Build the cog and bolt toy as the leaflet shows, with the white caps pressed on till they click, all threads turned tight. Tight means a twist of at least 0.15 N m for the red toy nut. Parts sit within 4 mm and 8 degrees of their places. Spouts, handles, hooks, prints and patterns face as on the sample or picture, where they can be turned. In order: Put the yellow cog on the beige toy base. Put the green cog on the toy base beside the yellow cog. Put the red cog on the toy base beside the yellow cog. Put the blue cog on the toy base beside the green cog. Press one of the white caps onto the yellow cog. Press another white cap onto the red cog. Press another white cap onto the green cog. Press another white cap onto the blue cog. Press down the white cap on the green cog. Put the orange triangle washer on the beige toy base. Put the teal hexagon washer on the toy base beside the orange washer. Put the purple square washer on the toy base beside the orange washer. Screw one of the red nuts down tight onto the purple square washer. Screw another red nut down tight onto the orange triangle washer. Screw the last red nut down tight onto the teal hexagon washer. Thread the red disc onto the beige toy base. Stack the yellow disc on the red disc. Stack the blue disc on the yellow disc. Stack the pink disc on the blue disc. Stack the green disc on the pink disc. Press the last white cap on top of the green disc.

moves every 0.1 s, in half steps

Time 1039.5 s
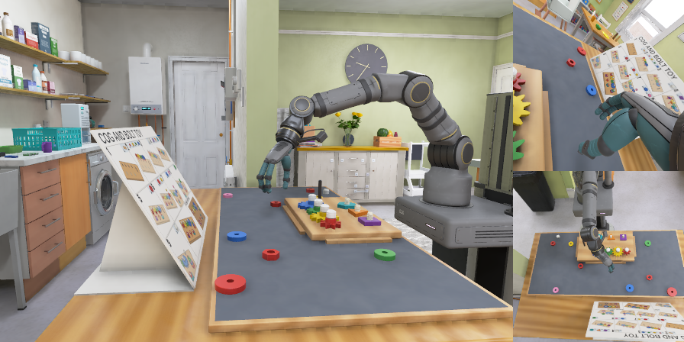C508 R510539461501600501428501430051t512507605i517571605m503571605e605475487

R463508609496456501500
R489512615496456501500
R508514619498456500500
R526518615498456500500
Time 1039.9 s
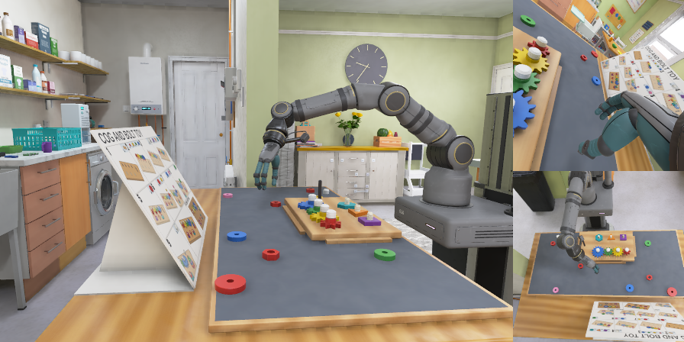C508 R509541482500600500450500413051t512507605i517571605m503571605e596481500

R534524607500454500500
R535530591500456500500
R529534573500460500500
R518532545500468500500
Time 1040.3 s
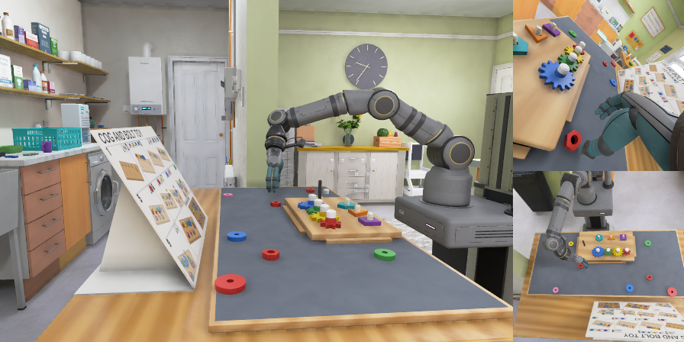C508 R514547498500600499475499403051t512507605i517571605m503571605e594484509

R510524524500478500500
R504514507502488500500
hold
R500502500500498500500
